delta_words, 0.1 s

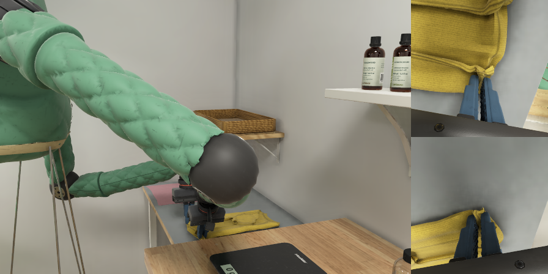R -11 541 1137, -14 90 41, -95 0 -32, 7. L -57 542 1249, 4 99 -13, -95 -1 -32, 5. Base. Camera 1360, 0 18 98, 100 0 0

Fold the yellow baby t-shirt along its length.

R right 3 down 3 away 1 tipaway 0 close 1 L right 2 down 2 open 1 B500500500
